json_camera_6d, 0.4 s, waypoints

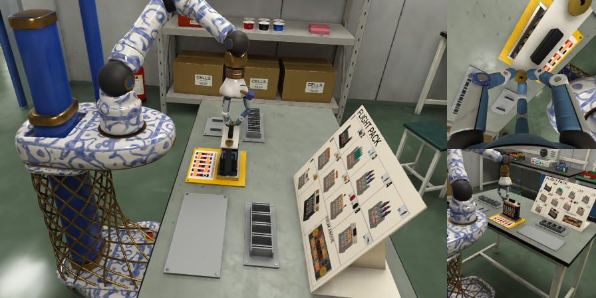R 28 -92 1134, -5 90 44, -100 -4 -3, 19, tips 0 -19 146, 14 10 146, -13 9 146. Base. Camera 658, 4 -85 -53
{"arm": {"position": [0.028, -0.092, 1.134], "rotation": [0.015, 0.439, -0.899, -0.999, -0.038, -0.035], "gripper": 0.019, "thumb": [0.000, -0.019, 0.146], "index": [0.014, 0.010, 0.146], "middle": [-0.013, 0.009, 0.146]}, "base": [0.000, 0.000, 0.000]}

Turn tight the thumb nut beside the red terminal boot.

{"arm": {"position": [0.029, -0.092, 1.134], "rotation": [0.011, 0.438, -0.899, -0.999, -0.040, -0.032], "gripper": 0.026, "thumb": [0.000, -0.023, 0.146], "index": [0.017, 0.012, 0.146], "middle": [-0.016, 0.011, 0.146]}, "base": [0.000, 0.000, 0.000]}
